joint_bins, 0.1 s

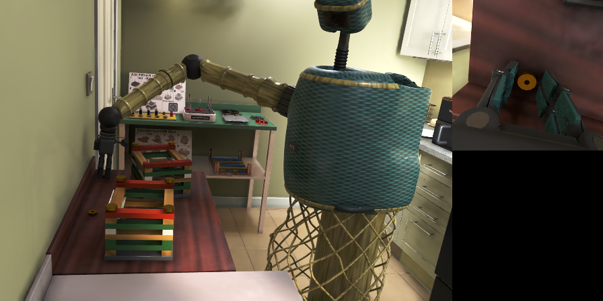R joints 110 55 48 91 99 61 -139, 800 -449 25, 9 -1 -100, 17 98 1, 42. Torso joints 675. Base. Camera 990 1165 626, -40 -87 -29, -92 39 9

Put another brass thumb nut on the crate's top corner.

128 128 128 128 128 128 128 96 128 128 128 128
